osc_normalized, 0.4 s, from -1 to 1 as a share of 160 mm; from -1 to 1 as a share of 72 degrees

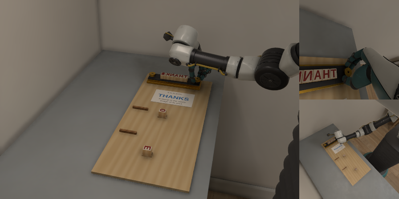R 429 -547 45, 0 1 -100, -54 -84 0, 24, tips 15 27 124, 23 68 126, 6 66 124, -10 43 56, -22 42 51. Base. Camera 335 596 654, 20 -82 -53, -97 -25 1

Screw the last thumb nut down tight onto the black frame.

[0.000, 0.003, 0.003, -0.002, -0.003, 0.552, 0.50, 0.000, 0.000, 0.000, 0.000, 0.000, 0.000, 0.000, 0.000, 0.000, 0.000, 0.000, 0.000, 0.000, 0.000, 0.000, 0.000, 0.000, 0.000]
